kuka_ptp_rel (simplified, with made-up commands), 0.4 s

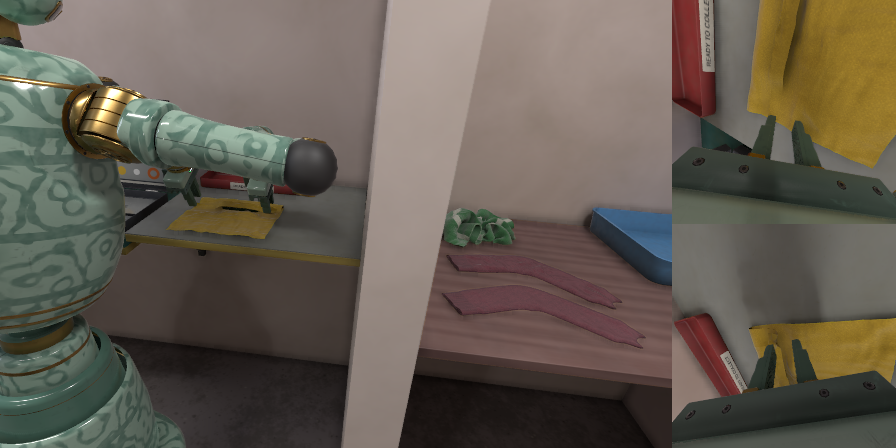R joints 62 81 -64 135 79 -76 -24, 440 -309 109, 45 11 -89, -86 -21 -46, 24. L joints 99 -14 -101 100 105 -118 78, 390 -110 107, 45 10 -89, -86 -21 -46, 24. Torso joints 262. Base. Camera -387 -776 499, 86 28 -42, 34 -94 7

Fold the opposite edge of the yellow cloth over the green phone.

R: PTP_REL {A1 3.94, A2 -0.16, A3 0.09, A4 0.06, A5 20.11, A6 -16.87, A7 2.93}
L: PTP_REL {A1 -3.26, A2 0.50, A3 5.65, A4 -1.19, A5 6.86, A6 3.95, A7 -4.61}
